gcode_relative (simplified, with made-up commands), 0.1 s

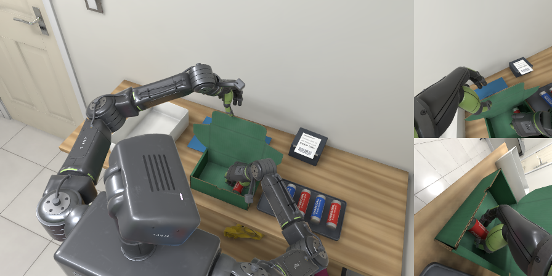R 537 -68 27, 31 -11 -94, 3 99 -11, 38, tips 15 20 125, 24 73 126, 6 73 125, -10 43 56, -22 42 51. L 606 4 338, 4 -26 -96, -100 2 -5, 39, tips 15 -20 124, 24 -74 125, 6 -74 125, -10 -40 66, -21 -39 59. Base. Camera -195 -221 1114, 62 24 -75, 39 -92 2

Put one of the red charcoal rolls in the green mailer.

T1 G91 G1 X0.0 Y0.0 Z0.0 A0.0 B0.0 C0.0 S39.8
T2 G91 G1 X0.0 Y0.0 Z0.0 A0.0 B0.0 C0.0 S38.6
